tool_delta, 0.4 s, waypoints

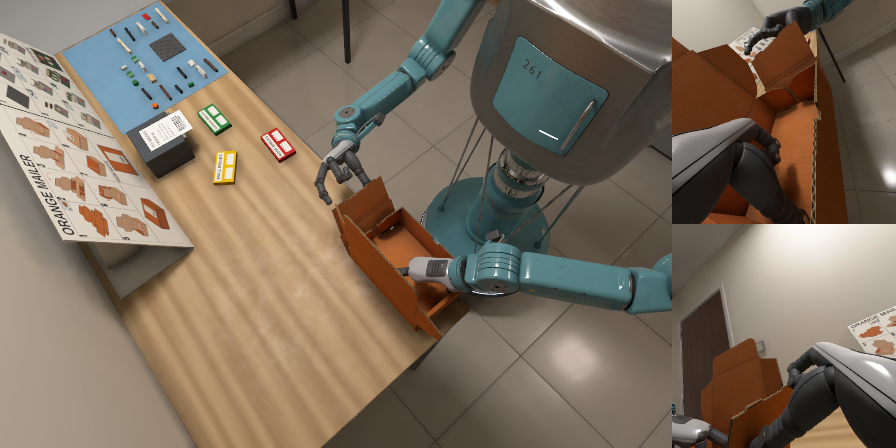R -8 769 453, 36 16 -92, -74 -55 -39, 71, tips 15 -12 123, 21 42 63, 4 106 125. L 134 879 292, -3 100 0, 97 3 -25, 76, tips 13 16 121, 21 -42 63, 5 -109 123. Base. Camera 892, -5 89 45, 100 6 0

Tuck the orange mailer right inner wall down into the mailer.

R512494506516515486501t501500500i500500500m500500500 L501506519498501500485t500496501i500500500m500502502 B500500500
